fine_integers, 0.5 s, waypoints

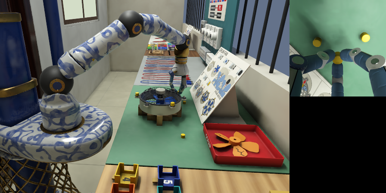R 398 484 860, 0 1 -100, -71 71 1, 10, tips 0 -13 146, 11 6 146, -12 6 146. Base. Camera 613 -569 1256, -33 87 -38, 93 36 1
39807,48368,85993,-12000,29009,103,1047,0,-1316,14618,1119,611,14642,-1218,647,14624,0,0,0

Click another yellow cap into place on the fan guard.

38971,41461,94715,-12024,29034,86,0,0,-320,14128,-252,-108,13818,124,-100,13845,10,0,0
